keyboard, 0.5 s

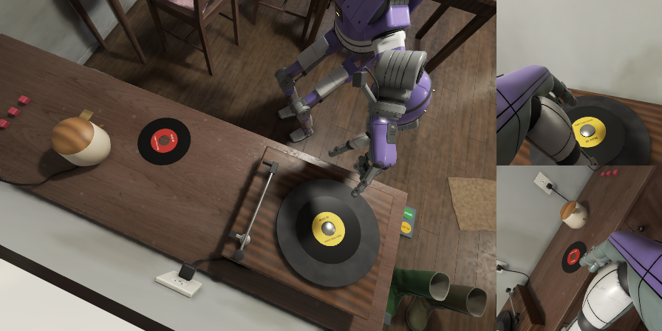R -67 419 754, 43 28 -86, -88 37 -31, 96, tips 15 -12 123, 21 106 124, 4 106 125, -13 107 122. L 236 492 158, -41 87 -27, -30 15 94, 62, tips 15 6 125, 15 -99 125, 6 -44 74, -10 -40 66. Camera 728, 4 94 33, 100 -4 0

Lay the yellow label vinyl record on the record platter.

esc
